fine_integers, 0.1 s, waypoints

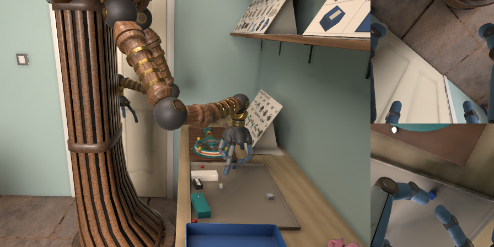R 570 -184 35, 0 0 -100, 91 -41 0, 19, tips 0 -19 163, 146 0 157, 0 19 163, -144 0 160. L -117 519 1, 0 0 -100, 0 -100 0, 195, tips 0 110 179, 110 0 179, 0 -110 179, -110 0 179. Base. Camera 337 -1375 611, 0 95 -31, 100 1 2
57012,-18448,3528,26364,17075,-28,1886,0,-1930,16278,14595,4,15740,24,1916,16262,-14356,-5,15980,-11709,51862,63,31392,-47,14,19540,0,10975,17883,10983,-1,17879,0,-10983,17879,-10982,2,17879,0,0,0

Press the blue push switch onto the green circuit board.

56868,-18618,1718,26141,17420,-43,1846,0,-1853,16312,14601,4,15732,25,1974,16270,-14685,-5,15656,-11709,51924,21,31429,-15,-17,19540,0,10975,17883,10985,-1,17878,0,-10985,17878,-10983,2,17879,14,40,2
